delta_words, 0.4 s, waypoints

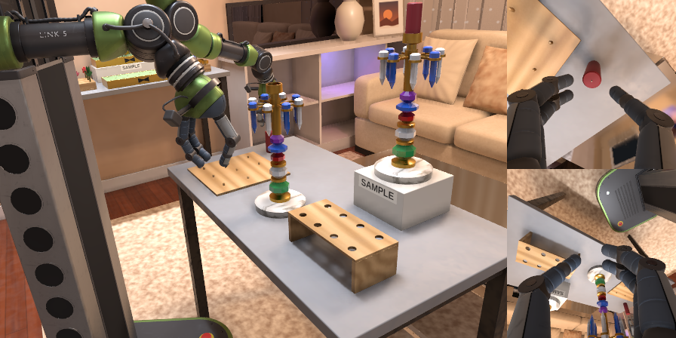R -93 269 708, 7 99 16, -90 0 43, 27, tips 0 -23 146, 12 21 147, -12 21 146. L 25 425 1461, -2 100 -5, 43 6 90, 47, tips 0 33 145, 12 -32 147, -12 -32 147. Base. Camera 538, -3 39 92, 100 7 0

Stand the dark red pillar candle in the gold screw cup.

R right 0 close 1t500500500i500500500m500500500 L left 1 down 49 tipaway 0 open 1t500500500i500500500m500500500
